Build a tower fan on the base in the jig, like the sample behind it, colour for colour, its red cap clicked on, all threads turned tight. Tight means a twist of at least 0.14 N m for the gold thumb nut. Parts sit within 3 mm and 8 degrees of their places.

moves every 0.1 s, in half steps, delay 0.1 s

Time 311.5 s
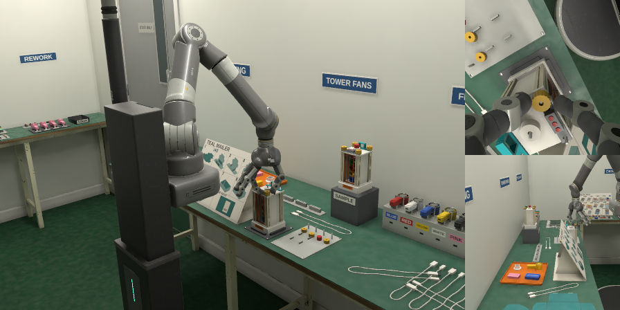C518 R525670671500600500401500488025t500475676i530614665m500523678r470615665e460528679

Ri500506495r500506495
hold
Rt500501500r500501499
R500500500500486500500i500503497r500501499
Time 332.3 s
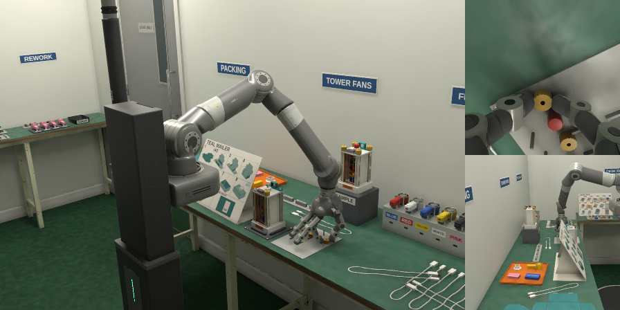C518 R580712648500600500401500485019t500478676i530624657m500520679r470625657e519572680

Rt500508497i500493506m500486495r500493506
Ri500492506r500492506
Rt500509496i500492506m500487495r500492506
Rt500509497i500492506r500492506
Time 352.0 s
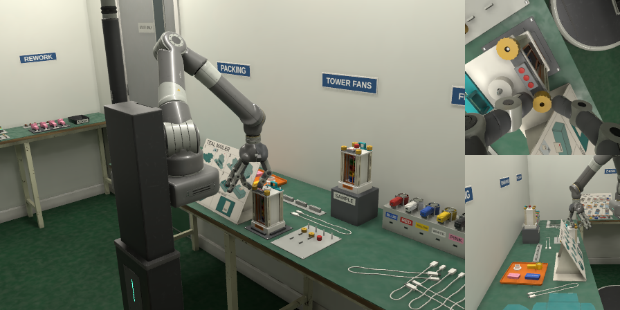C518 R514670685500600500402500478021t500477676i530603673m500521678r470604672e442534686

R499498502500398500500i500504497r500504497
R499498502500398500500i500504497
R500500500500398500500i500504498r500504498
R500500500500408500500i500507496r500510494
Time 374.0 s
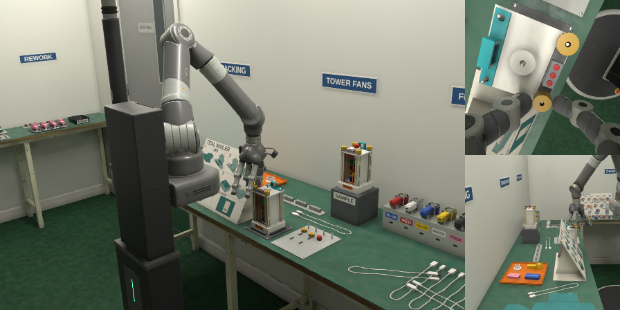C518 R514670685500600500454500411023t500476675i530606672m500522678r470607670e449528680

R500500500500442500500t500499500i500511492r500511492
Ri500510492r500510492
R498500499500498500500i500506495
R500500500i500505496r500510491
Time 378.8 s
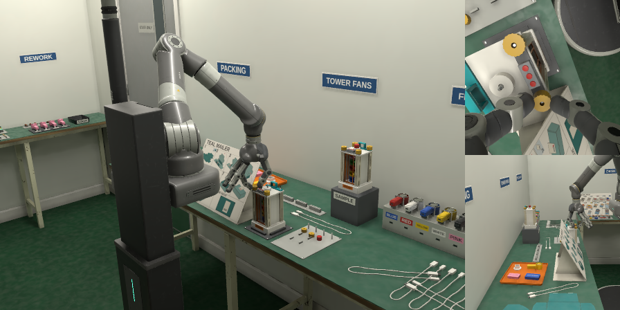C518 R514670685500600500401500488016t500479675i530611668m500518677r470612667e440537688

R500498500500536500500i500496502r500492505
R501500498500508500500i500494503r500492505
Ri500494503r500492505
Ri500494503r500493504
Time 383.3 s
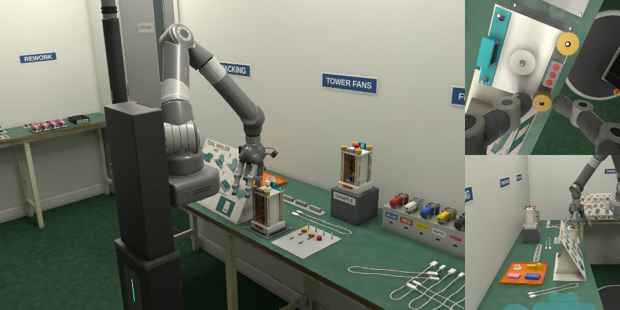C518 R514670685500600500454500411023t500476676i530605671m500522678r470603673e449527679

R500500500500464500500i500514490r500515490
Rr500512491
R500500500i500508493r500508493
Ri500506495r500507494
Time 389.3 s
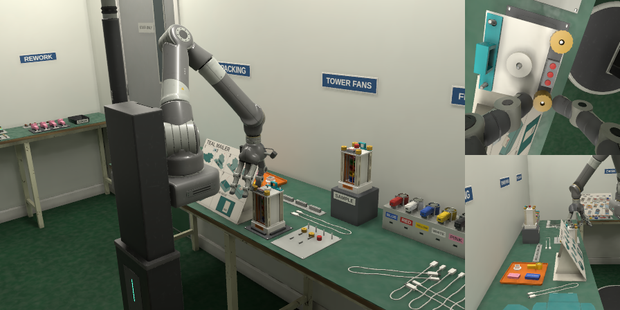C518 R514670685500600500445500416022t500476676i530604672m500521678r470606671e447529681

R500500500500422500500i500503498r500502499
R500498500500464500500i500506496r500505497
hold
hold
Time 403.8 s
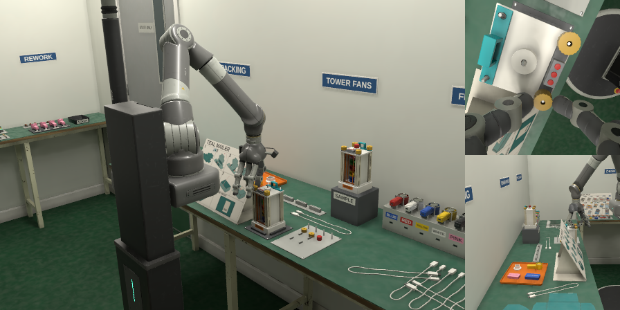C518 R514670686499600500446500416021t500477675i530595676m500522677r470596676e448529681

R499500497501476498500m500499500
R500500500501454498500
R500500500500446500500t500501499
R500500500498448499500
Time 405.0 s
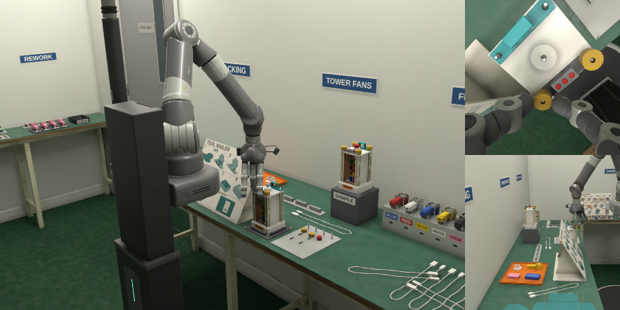C518 R514670685500600500487500401018t500479675i530615665m500520677r470616665e452524676

Rt500509498i500492505m500487496r500492505
Ri500492505r500492505
Ri500492505r500494504
Ri500492504r500493504
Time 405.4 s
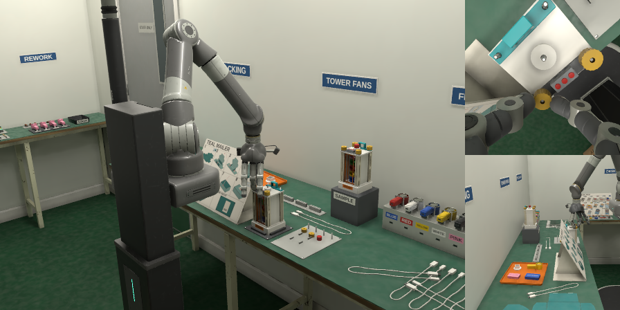C518 R514670685500600500487500401016t500479675i530607669m500519677r470608670e452524676

Rt500508497i500492504m500486495r500494503
R501502498499504502500i500493504r500496502
R501502498499516502500r500496502
R502502501500530500500t500510496m500485494r500496502
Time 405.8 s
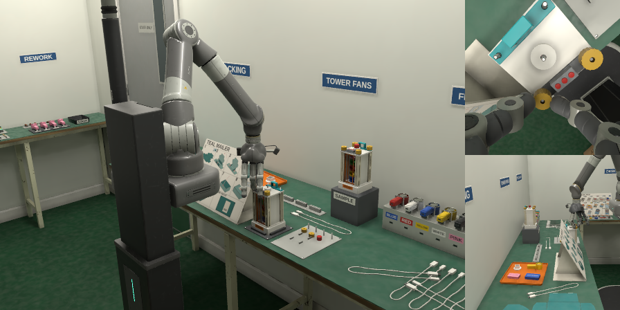C518 R514670685500600500486500401016t500480675i530598674m500519677r470601674e453525676

R502502501500536500500t500512495m500482492
R501502498498538499500t500514495m500478491
R501502498498538499500t500516494m500475489r500498500
R501502498500538500500t500518492m500472487
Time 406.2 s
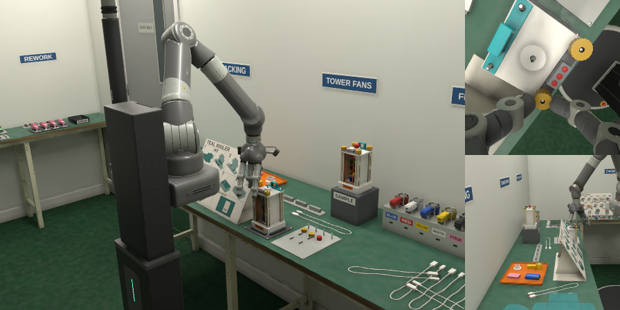C518 R514670685500600500465500406015t500480675i530595676m500518677r470597676e450527679

R501502498500538500500t500520491m500470485r500498500
R503502499500536500500
R501502498500524500500
hold
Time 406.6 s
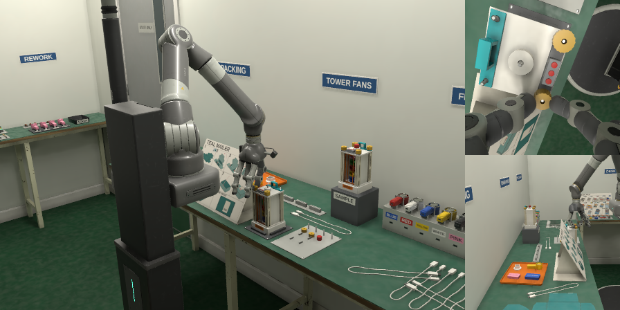C518 R514670685500600500438500422014t500480675i530595676m500518677r470594676e446529682

hold
hold
hold
R500500500500500500500
hold
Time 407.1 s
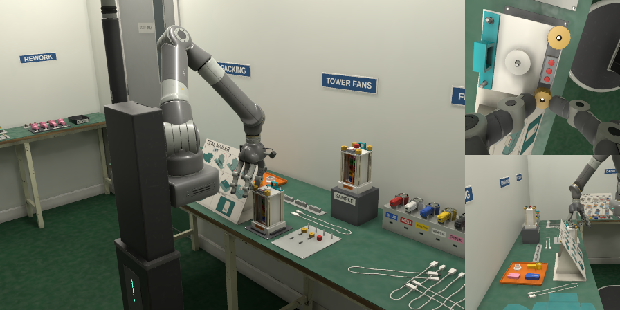C518 R514670685500600500435500424013t500481674i530595676m500517676r470594676e446530682

hold
Rt500515494m500477490r500501500
R504508499t500507498i500502499m500483493r500503499
Ri500503498m500481492r500504499
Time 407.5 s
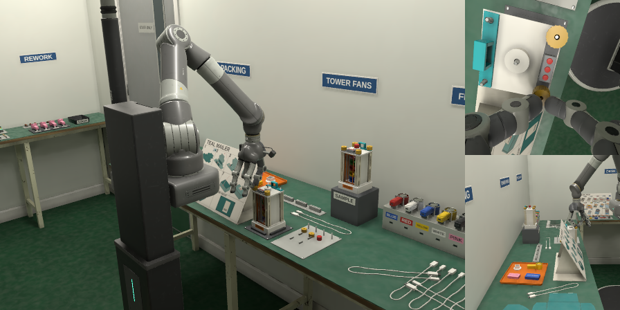C518 R514669685500600501435500424002t500488671i530595676m500512675r470594676e445529681

Rt500505498i500506497m500484493r500505498
Rt500498501i500515492m500494498r500514493
Rt500490503i500517490m500507502r500520487
Rt500487504i500516489m500511503r500520486
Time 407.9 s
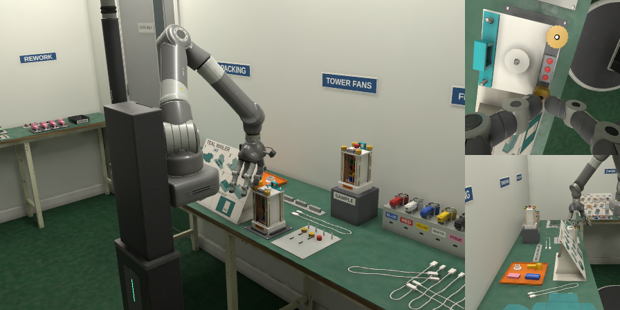C518 R514669685500600501435500424002t500488672i530602673m500512675r470602673e446529681

Rt500484505i500514489m500513504r500514490
Rt500483506i500512491m500511503r500509493
Rt500483505m500503501
Rt500493502
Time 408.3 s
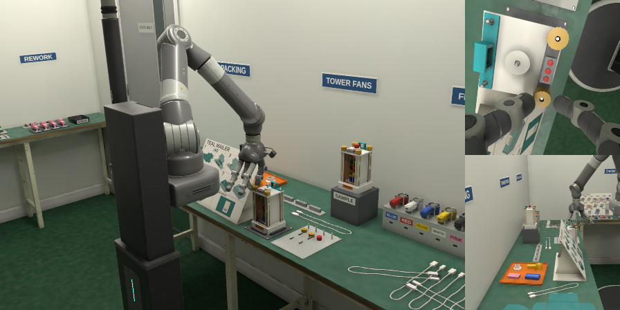C518 R514670685500600500435500424025t500476675i530621660m500524678r470623658e446529682

Rt500501499m500498499
Rt500504499
Rt500505499
hold
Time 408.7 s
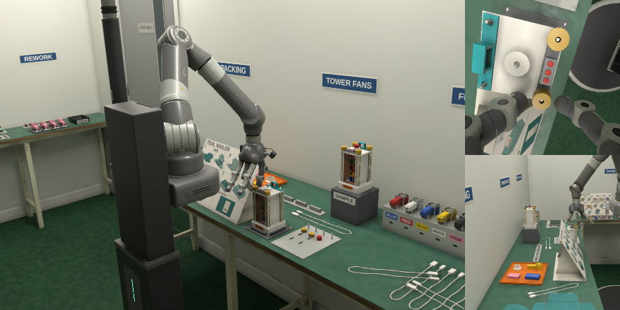C518 R514670685500600500435500424030t500471676i530625657m500524678r470624657e446530682

hold
R503502499
R503504499500496500500
R501502498500468500500
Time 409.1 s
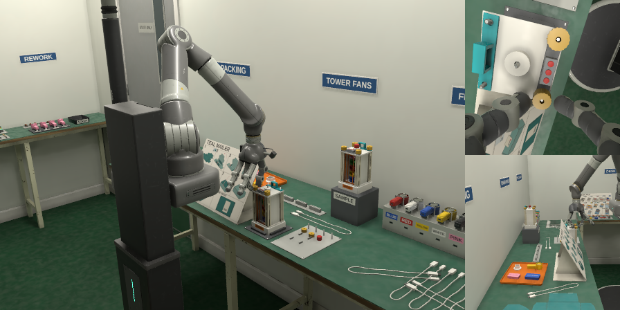C518 R514670685500600500435500424026t500474676i530625657m500524678r470624657e446530682

R500500500500440500500
R500500500500428500500
R500500500500432500500
R500498500500458500500
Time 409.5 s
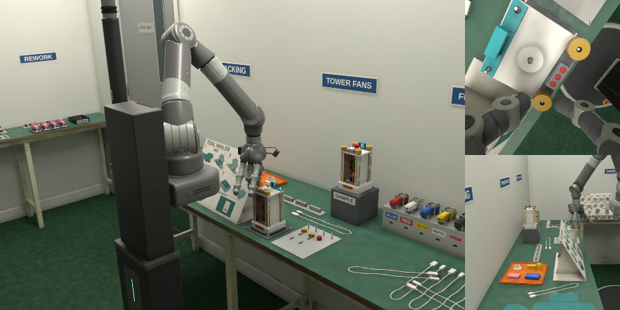C518 R514671685500600500468500405026t500474676i530625657m500524678r470624657e451526678

hold
R500500500
hold
R500500500500500500500t500505500m500497501
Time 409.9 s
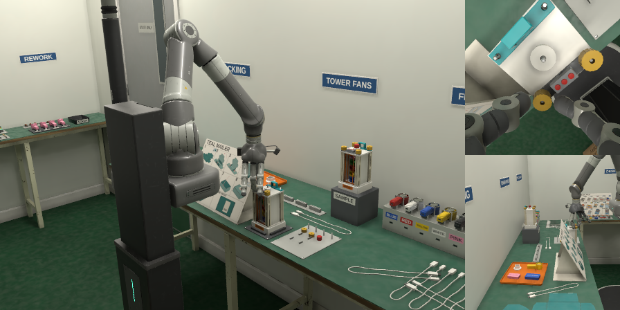C518 R514671685500600500486500401026t500474676i530625657m500524678r470624657e453525676

Rt500506500m500496501
Rt500506500m500495500
Rt500501500m500494500
Rt500505498i500499501m500493497
Rt500513495i500495504m500481492r500497503
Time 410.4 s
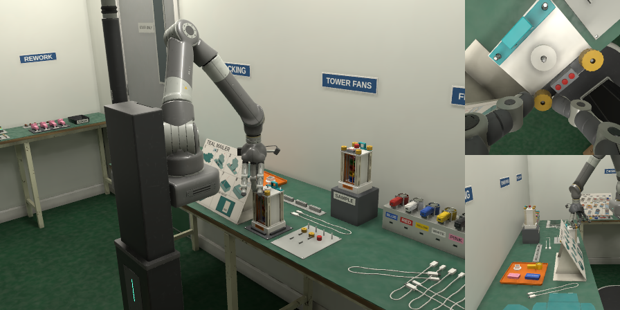C518 R514670685500600500486500401019t500478677i530625657m500520679r470624657e453525676

Rt500521491i500493506m500470485r500493506
Rt500524489i500493506m500466483r500491508
Ri500492506r500492506
R501500498500502500500i500492506r500492506
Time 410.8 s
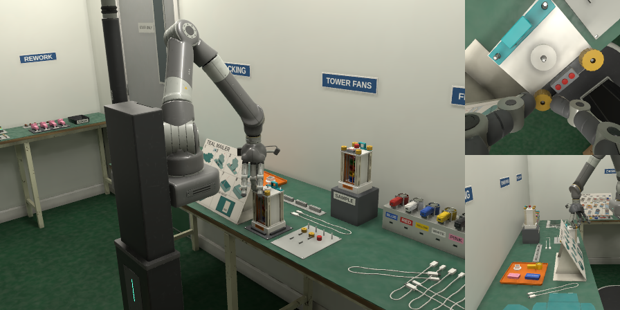C518 R514671685500600500487500401015t500480675i530618663m500518678r470618663e453525676

R501500498500516500500t500522490i500492506r500494504
R500498500500530500500i500492505r500498502
R500498500500536500500i500492505
R501500498500538500500t500520492i500493504m500470486r500501499
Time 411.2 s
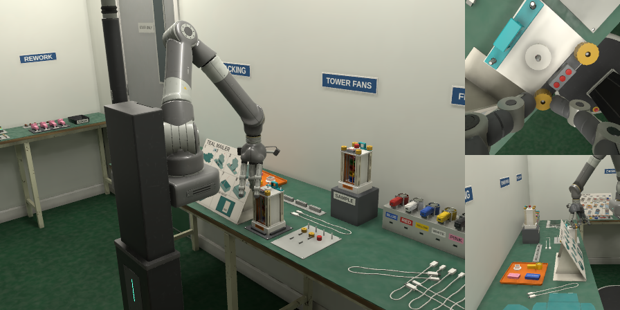C518 R514671685500600500475500403015t500480675i530609669m500518678r470607671e452526677

R501500498500538500500t500519492i500493504m500472487r500499500
R503500499500538500500t500521491m500468485r500497502
R500500500500538500500t500522490i500496502m500467483r500495503
R500500500500536500500i500497501
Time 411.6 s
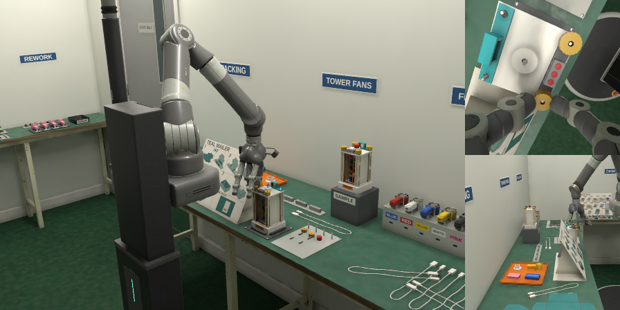C518 R514671685500600500445500416015t500480675i530600674m500518678r470606671e448528681

R501500498500522500500r500498501
Ri500497501m500468484r500499500
Ri500497501r500499500
Ri500497501r500498501
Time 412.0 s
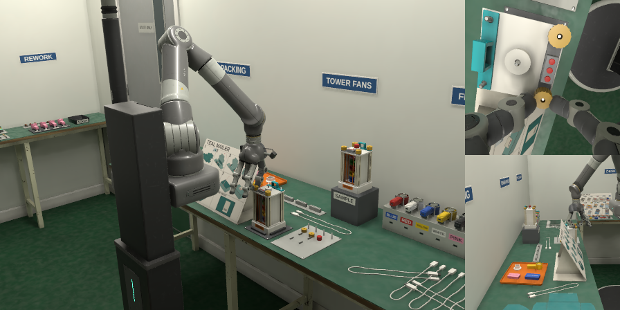C518 R514670685500600500435500424013t500481675i530597675m500518677r470602673e446530682

Rr500496502
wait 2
Rt500511496m500483493r500500499
Rt500501500m500499500r500502499
Rt500498500m500501500
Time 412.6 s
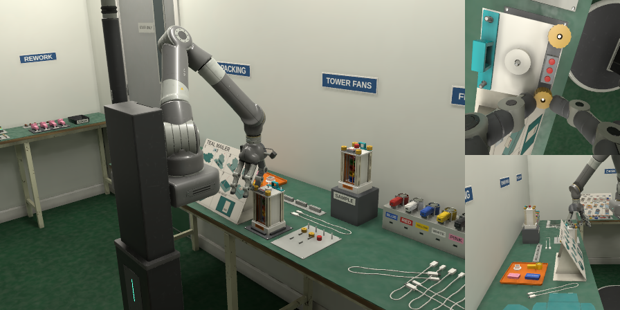C518 R514670685500600500435500424014t500480675i530594676m500518677r470598675e446530682

Rt500497500m500502500
Rt500497500m500502500
hold
Rt500499499m500501499
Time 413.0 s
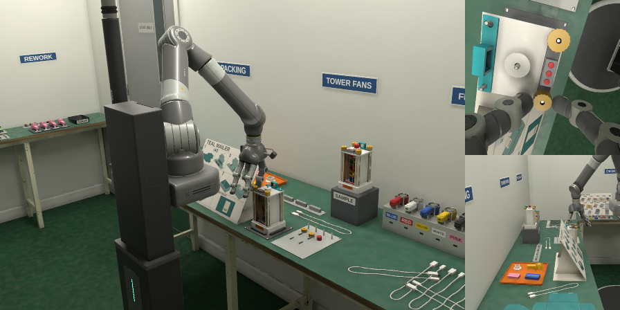C518 R515671685500600500435500424021t500477676i530594676m500521678r470600674e446530682

hold
Rm500501500
hold
Rt500499501i500514493r500511494
Ri500520489m500501501r500516490
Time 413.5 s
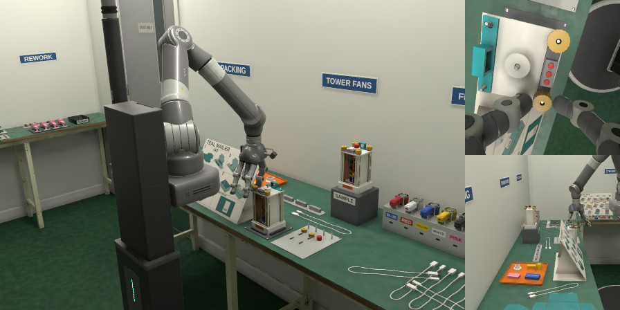C518 R515671685500600500435500424023t500476675i530595676m500522677r470601674e446530682

Rt500499501i500520488
Ri500516489r500506495
R500488500t500497500i500511491m500503500r500505496
R500470500i500507494r500506495
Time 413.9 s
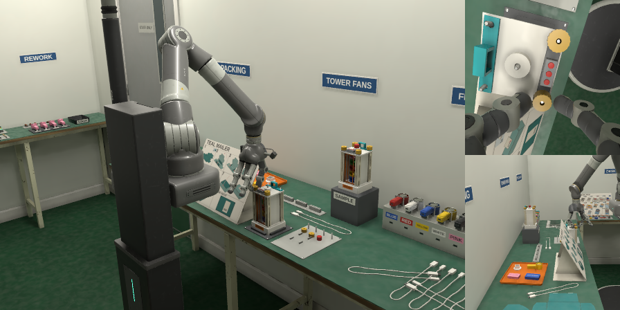C518 R515670685500600500435500424025t500475676i530619662m500523678r470613667e446530682

R515460494500492500500i500503497r500505496
R545462486500478500500i500503497r500505496
R575474479500460500500t500499500r500505496
R589488476500444500500r500505496
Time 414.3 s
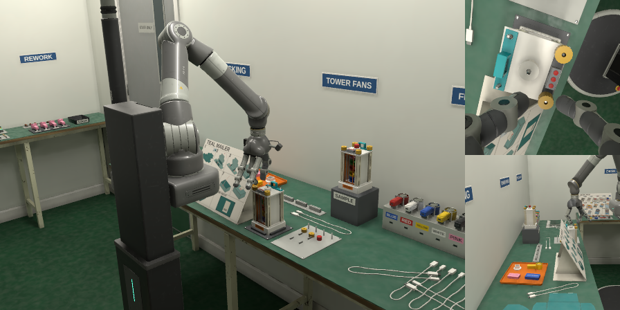C518 R519663684500600500441500419030t500472676i530620661m500526678r470615665e448526678

R596498474500438500500i500503497r500505496
R596504472500440500500i500503497r500505496
R596516472500442500500i500506494r500505496
R591532474501440498500i500507494r500504496
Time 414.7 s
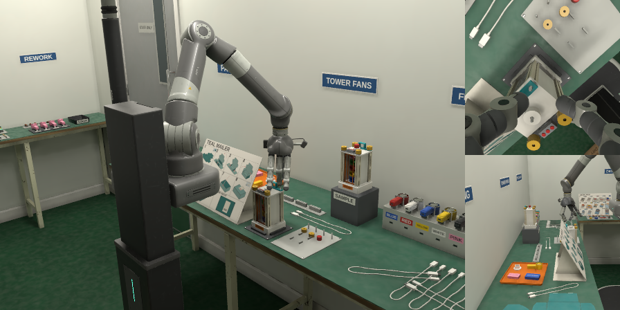C518 R542662677499600500488500401031t500472676i530618663m500526678r470621661e467526676

R580550477501436498500r500503497
R564570480501434498500i500504497
R547584487501432498500i500503497
R530596491501434498500
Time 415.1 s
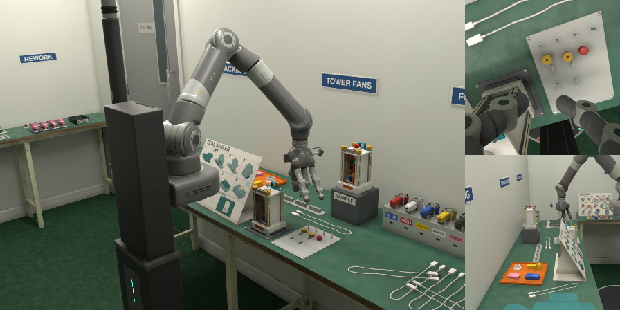C518 R559675672499600499537500407031t500472676i530623658m500526678r470624657e489533675

R516600495501438498500
R505598498501446498500
R499582502503458499500
R497556501503472499500
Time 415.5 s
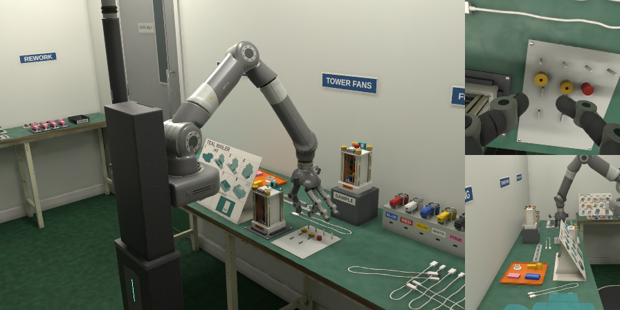C518 R562697671499600499574500432031t500472676i530625657m500526678r470624657e506544674

R497530501501486498500
R497512501501494498500
hold
R498500499
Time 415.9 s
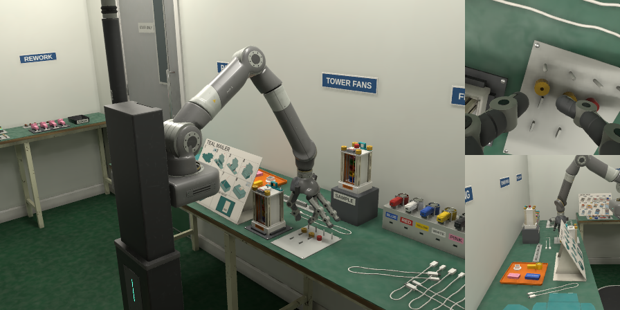C518 R562703672500600500581500441031t500472676i530625657m500526678r470624657e511549672

hold
hold
R500508500
R500516500
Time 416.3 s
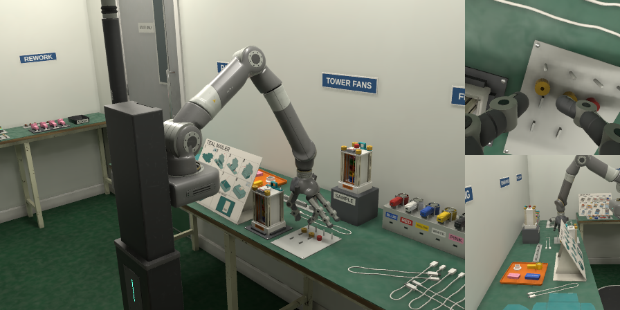C518 R562703672500600500580500440031t500472676i530625657m500526678r470624657e511548672

R500524500
R500528500
R501530498
R500528500
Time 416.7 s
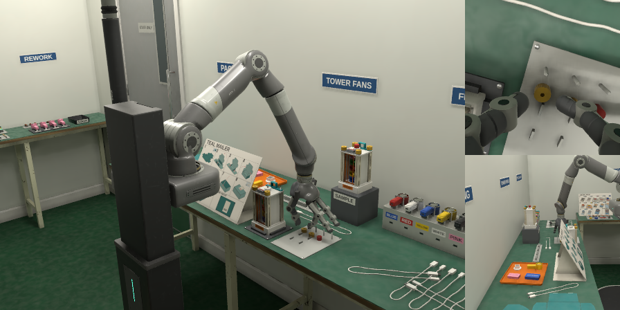C518 R562708672500600500580500440031t500472676i530625656m500526678r470624657e514552673

R500520500
R500514500
hold
hold
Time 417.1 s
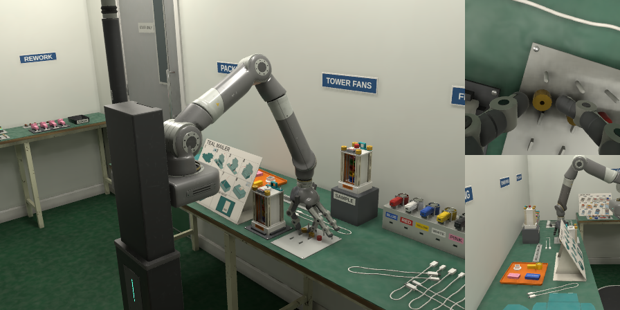C518 R562713672500600500580500441031t500472676i530625657m500526678r470624657e516556673

hold
Rt500504500m500495500
Rt500505500
Rt500505500m500495500
Rt500505500m500494500
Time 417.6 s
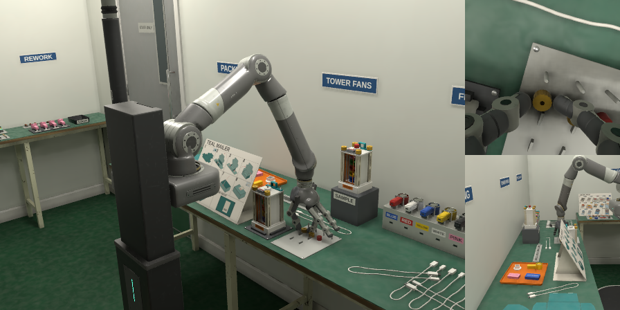C518 R562713672500600500580500440024t500475676i530625656m500522678r470624657e516556673

Rt500505500m500495500
Rt500505500m500494500
Rt500502499i500499501m500495498r500499501
Rt500505498i500493506m500490496r500494505
Rt500508497m500486494r500493506
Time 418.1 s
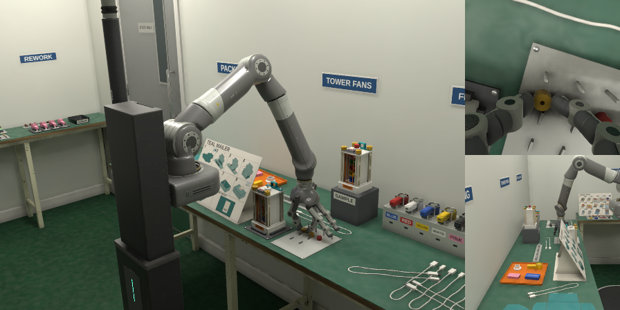C518 R562712672500600500580500440018t500478676i530625657m500519679r470624657e516556673

Rt500508497i500492506r500492506
Rt500510497i500492506m500486495r500492506
Ri500492506m500487495r500492506
Ri500492505r500492505
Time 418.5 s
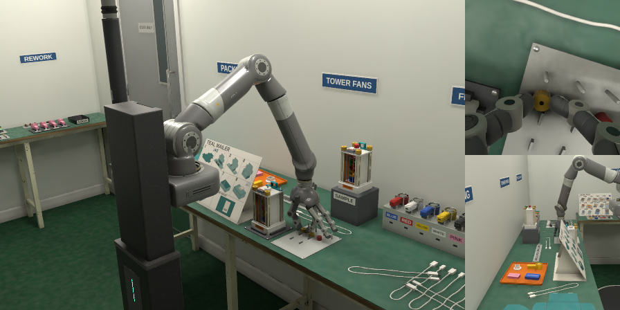C518 R562713672500600500580500440016t500478676i530616664m500518678r470615664e516556673

R500498500i500492505r500492505
R500482500i500492505r500492505
R500464500500498500500i500492505r500492505
R500450500500486500500i500492505r500492505
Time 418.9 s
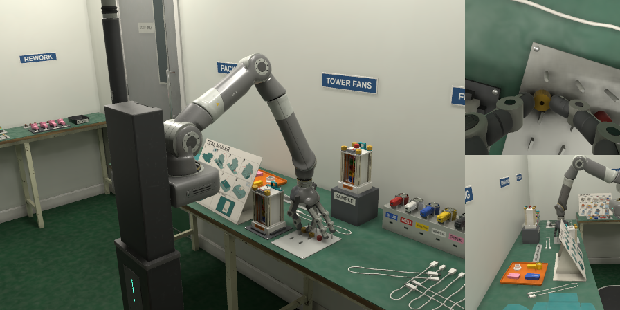C518 R562711672500600500580500440016t500479676i530606670m500518678r470606671e516554673

R498442499500470500500i500493503r500494503
R498438499500450500500
R497436501498436499500
R495438502497430501500i500498501r500498501
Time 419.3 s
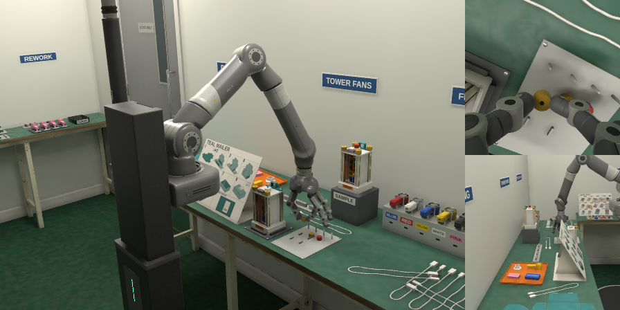C518 R562699672501600501592500460016t500479676i530597675m500518678r470597675e511545668

R490442505499430502500
R490446505499430502500
R487446506499430502500
R477438511500430500500
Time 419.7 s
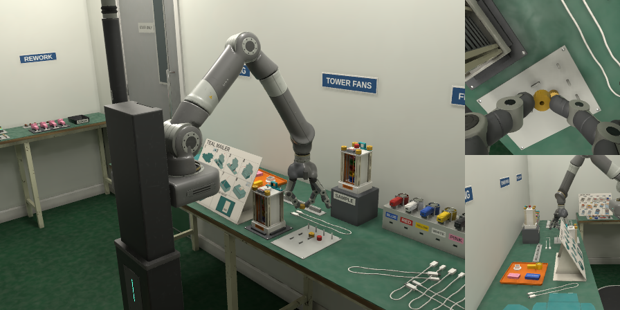C518 R560685673501600500599499514016t500479676i530595676m500518678r470596676e506534661

R469432515500430500500
R460438518499430502500
R457448521499430502500
R454458522499430502500
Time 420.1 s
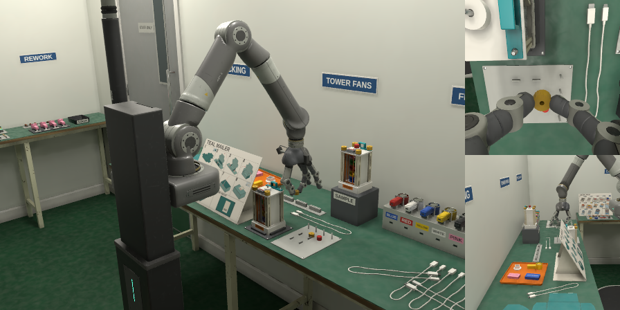C518 R553671676501600501577499564016t500479676i530595676m500518678r470596676e498524652

R457464521499432502500
R464472519500436500500
R469480515500444500500
R475484512499464502500
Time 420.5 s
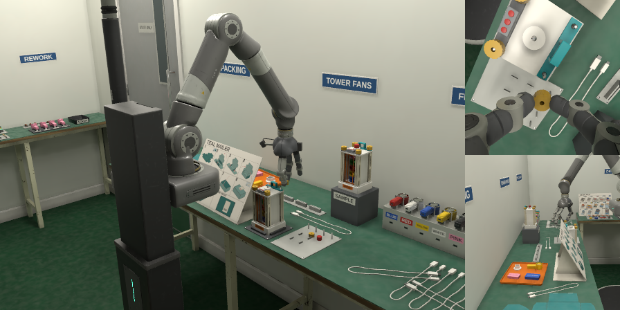C518 R545664680500600501540499592016t500479676i530595676m500518678r470596676e491518646

R478490509499484502500
R487496506500494500500
hold
R500500500499502502500
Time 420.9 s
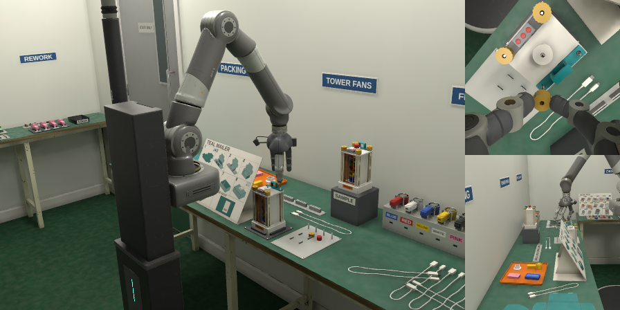C518 R540661682500600500516500599016t500479676i530595676m500518678r470596676e488516645

hold
hold
hold
R500504500
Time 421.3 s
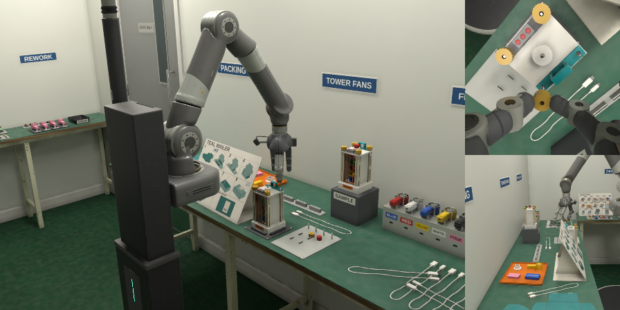C518 R539661682500600500517500598016t500479676i530595676m500518678r470596676e488516645

R502508501
R502510501
R500510500e501504511
R500508500
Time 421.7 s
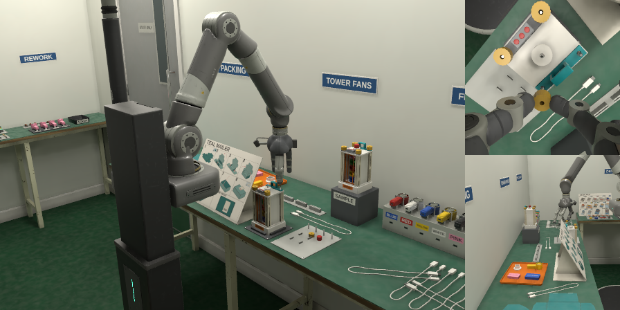C518 R540662683500600500517500598016t500479676i530595676m500518678r470596676e489517646

R500510500
R502510501
R503510499
R500510500
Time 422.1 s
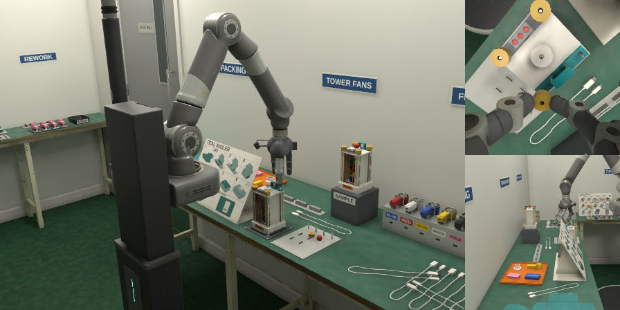C518 R540665683500600500517500598016t500479676i530595676m500518678r470596676e490518648

R500510500
R500510500
R500510500
R500512500
